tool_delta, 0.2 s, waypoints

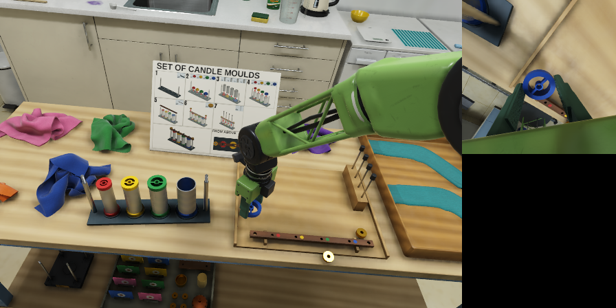R 106 685 523, 0 100 0, 64 0 77, 55. Base. Camera 760, 5 68 73, 100 -8 0

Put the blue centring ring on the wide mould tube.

R517490468500500517489
